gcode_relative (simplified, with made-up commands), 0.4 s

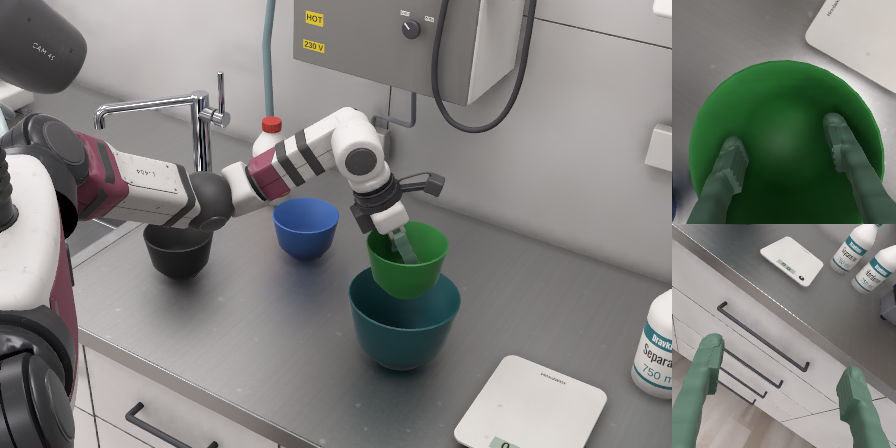R 496 -308 1092, 49 72 -50, 87 -44 23, 100. L 584 276 1145, 42 0 -91, 2 -100 1, 69. Camera 199 -745 1901, 22 81 -54, 97 -23 4

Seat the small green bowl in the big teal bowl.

T1 G91 G1 X0.0 Y-0.1 Z0.0
T2 G91 G1 X0.4 Y0.0 Z-17.2 A0.2 B0.7 C0.0 S71.7
